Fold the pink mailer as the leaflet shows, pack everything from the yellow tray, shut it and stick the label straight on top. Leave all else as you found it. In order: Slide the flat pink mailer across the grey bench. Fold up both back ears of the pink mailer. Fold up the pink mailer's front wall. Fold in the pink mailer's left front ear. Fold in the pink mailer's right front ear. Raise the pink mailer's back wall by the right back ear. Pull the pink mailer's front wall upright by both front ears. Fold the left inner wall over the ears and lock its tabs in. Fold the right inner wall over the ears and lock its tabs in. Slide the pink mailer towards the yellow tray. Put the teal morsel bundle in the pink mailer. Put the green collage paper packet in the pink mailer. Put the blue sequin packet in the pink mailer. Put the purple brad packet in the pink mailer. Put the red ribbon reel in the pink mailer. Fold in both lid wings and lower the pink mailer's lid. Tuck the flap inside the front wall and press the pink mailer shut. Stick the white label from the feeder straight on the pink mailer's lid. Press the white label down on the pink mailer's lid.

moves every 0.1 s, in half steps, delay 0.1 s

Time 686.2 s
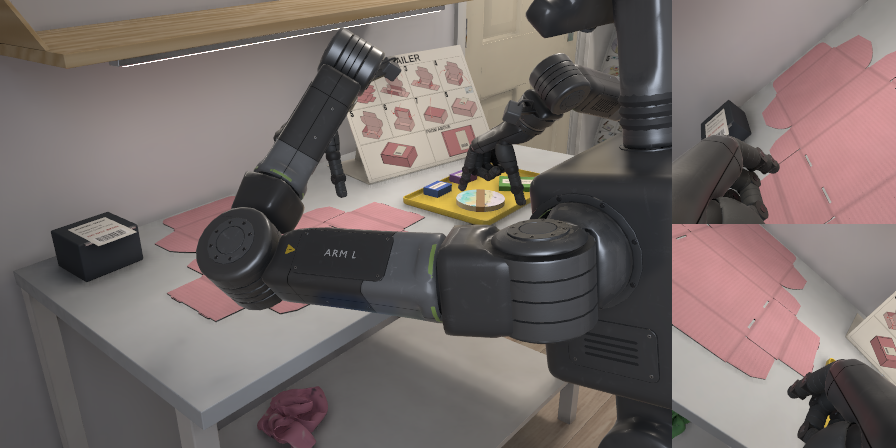C523 R563603524500600500429500570072t515488623i516604624m506544577r490540571l478537569e642578551 L488585497500600500571500429072t515512623i516395624m506456575r490460566l479461560e471583426

Rt500501500i500499500r500500498l501501495 Lt500499500i500501500
R477504527502494498500t500506501i500493501r500500499 L470516503498506502500t500494502i500506502e487490472
R442512566502486496500t500509501i500491501 L430540512494516502500t500489501i500509501e474482441
R419522595504480494500t500508501i500492501 L398558517492522502500t500492501i500509501e476494437
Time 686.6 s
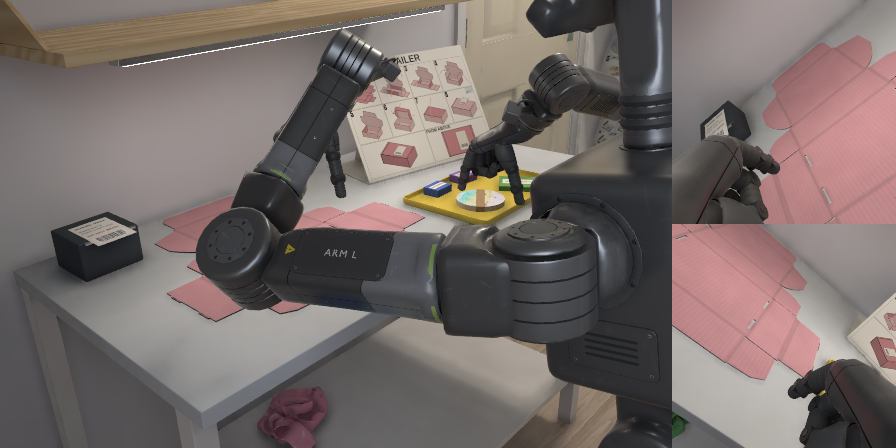C523 R560603528501600500427500569066t515491624i516600625m506544575r490540566l479539561e641579551 L484588498499600499569500427067t515509624i516398625m506456575r490460566l479461560e469581420

R411524601504478494500t500503501 L391562519492524502500t500495500e485514454
R413522603504478494500t500509501i500490501m500500498r500500499l500501498 L391562519494524504500e493524470
R415522603506478494500t500501500i500499500m500500499r500501500l500500499 L393562519494524506500t500493501i500507501m500500498r500500499l500500499e500532486
R415520603506478494500t500506501i500495501r500500499l500500499 L392560517494526506500t500499500i499500500m500500499r499500500l501500500e504530496
